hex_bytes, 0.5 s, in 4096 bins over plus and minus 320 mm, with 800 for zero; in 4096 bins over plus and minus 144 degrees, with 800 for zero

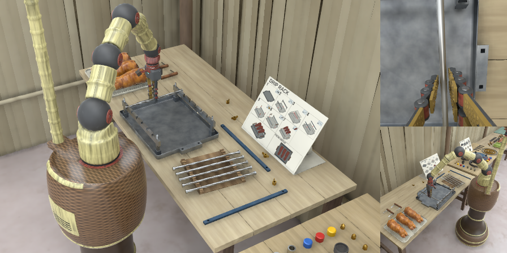R -189 1361 2156, 0 100 -1, -51 1 86, 19. Base. Camera 1462, 0 58 81, 100 0 0

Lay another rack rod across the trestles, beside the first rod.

7FB7A0775800800800CC2800800800
